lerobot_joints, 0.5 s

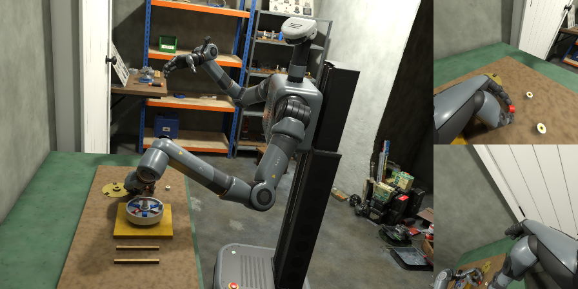R joints 27 54 4 114 -89 63 -119, 509 -103 351, -3 92 -38, 100 1 -5, 96, tips 17 -13 122, 29 106 123, 6 107 125, -18 107 121. L joints 13 33 16 99 68 -96 5, 527 338 29, -29 -52 -81, -95 26 18, 6, tips 16 -30 124, 25 -61 125, 6 -44 67, -13 -41 61. Torso joints 573. Camera 322 1357 648, -1 -92 -38, -99 -5 13
{"right_j1.pos": 26.9, "right_j2.pos": 53.7, "right_j3.pos": 4.0, "right_j4.pos": 113.9, "right_j5.pos": -89.0, "right_j6.pos": 63.2, "right_j7.pos": -119.0, "right_grip.pos": 100, "right_thumb_x.pos": 16.8, "right_thumb_y.pos": -12.7, "right_thumb_z.pos": 121.9, "right_index_x.pos": 29.1, "right_index_y.pos": 105.9, "right_index_z.pos": 123.5, "right_middle_x.pos": 5.6, "right_middle_y.pos": 107.0, "right_middle_z.pos": 124.6, "right_ring_x.pos": -18.0, "right_ring_y.pos": 106.8, "right_ring_z.pos": 121.1, "left_j1.pos": 12.7, "left_j2.pos": 32.8, "left_j3.pos": 15.8, "left_j4.pos": 98.6, "left_j5.pos": 67.9, "left_j6.pos": -95.7, "left_j7.pos": 5.5, "left_grip.pos": 6, "left_thumb_x.pos": 16.3, "left_thumb_y.pos": -29.8, "left_thumb_z.pos": 123.8, "left_index_x.pos": 24.7, "left_index_y.pos": -60.5, "left_index_z.pos": 125.0, "left_middle_x.pos": 5.6, "left_middle_y.pos": -44.4, "left_middle_z.pos": 67.2, "left_ring_x.pos": -13.3, "left_ring_y.pos": -41.3, "left_ring_z.pos": 60.7, "t1.pos": 573.4}

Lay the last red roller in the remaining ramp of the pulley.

{"right_j1.pos": 27.0, "right_j2.pos": 53.7, "right_j3.pos": 3.9, "right_j4.pos": 113.8, "right_j5.pos": -89.1, "right_j6.pos": 63.2, "right_j7.pos": -119.0, "right_grip.pos": 100, "right_thumb_x.pos": 16.8, "right_thumb_y.pos": -12.7, "right_thumb_z.pos": 121.9, "right_index_x.pos": 29.1, "right_index_y.pos": 105.9, "right_index_z.pos": 123.5, "right_middle_x.pos": 5.6, "right_middle_y.pos": 107.0, "right_middle_z.pos": 124.6, "right_ring_x.pos": -18.0, "right_ring_y.pos": 106.8, "right_ring_z.pos": 121.1, "left_j1.pos": 12.7, "left_j2.pos": 32.8, "left_j3.pos": 15.5, "left_j4.pos": 98.4, "left_j5.pos": 67.7, "left_j6.pos": -95.7, "left_j7.pos": 5.5, "left_grip.pos": 14, "left_thumb_x.pos": 17.3, "left_thumb_y.pos": -27.0, "left_thumb_z.pos": 123.8, "left_index_x.pos": 26.0, "left_index_y.pos": -70.1, "left_index_z.pos": 125.0, "left_middle_x.pos": 5.6, "left_middle_y.pos": -43.9, "left_middle_z.pos": 74.1, "left_ring_x.pos": -13.2, "left_ring_y.pos": -40.4, "left_ring_z.pos": 65.7, "t1.pos": 573.3}
